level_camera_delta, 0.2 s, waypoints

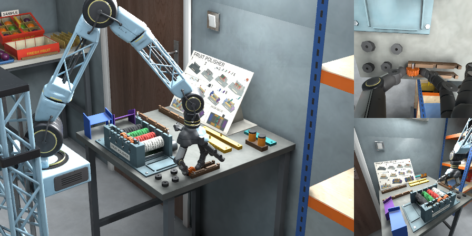R 53 1068 1974, 0 100 0, 81 0 59, 35, tips 0 -30 176, 30 125 157, 0 28 178, -30 125 157. Base. Camera 1104, 0 40 92, 100 0 0

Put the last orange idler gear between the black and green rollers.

R500500500500500500490t500505500i500500500m500496500r500499500 B500500500
